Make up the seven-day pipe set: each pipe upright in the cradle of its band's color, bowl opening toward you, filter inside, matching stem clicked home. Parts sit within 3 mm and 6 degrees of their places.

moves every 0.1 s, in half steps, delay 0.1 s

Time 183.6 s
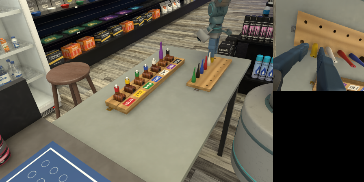C533 R591621518500600500441500420031e599493447

R503524500
R501534499
R501532499
R500522497
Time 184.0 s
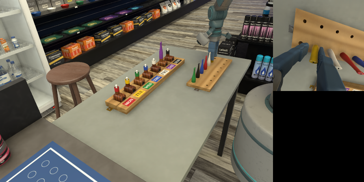C533 R591627518500600499441499420031e599496450

R501510499
hold
hold
R500496497500500500469
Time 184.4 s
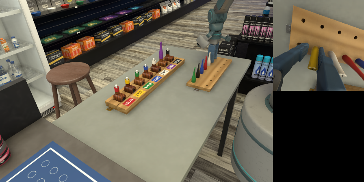C533 R591630518500600500441500420031e599498451

hold
hold
hold
hold
hold
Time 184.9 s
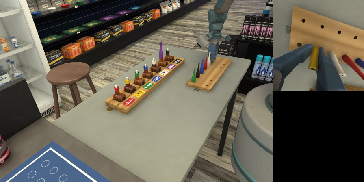C533 R591630518500600500441500420019e599498451

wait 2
R500482497
R500464497
R497434497
R494410495
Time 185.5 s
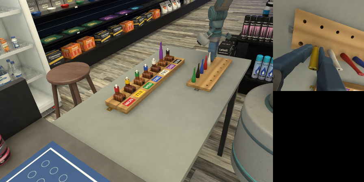C533 R591625518500600500441500420019e599496450

R484396488
R472396480
R454404470
R438418461
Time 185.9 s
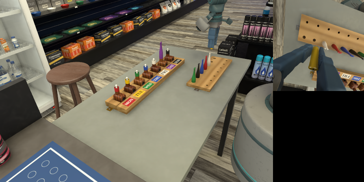C533 R587604516500600500441500420019e598485440

R422442452
R413462443
R408482441
R406494439
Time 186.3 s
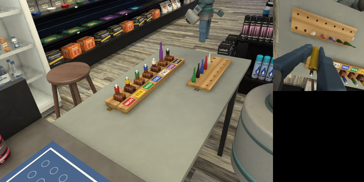C533 R570593505500600500441500420019e591476430

R405504441
R406508439
R406508439
R406508439
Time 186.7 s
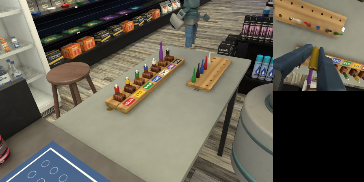C533 R550594493501600500441500420019e582474424

R405506441
R405508441497500503500
R406508439
R406510439
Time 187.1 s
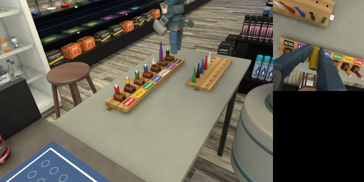C533 R529597481500600499440499420019e573474419

R408508441
R408508441
R406508442
R408508441
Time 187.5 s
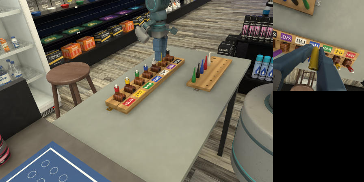C533 R509599468500600499440499420019e563476415

R408508441
R408510444
R406512451
R410512459
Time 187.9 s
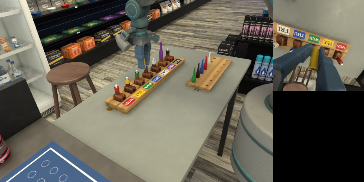C533 R489601456500600499440499420019e552480411

R421514476
R439514492
R461510504
R479506508
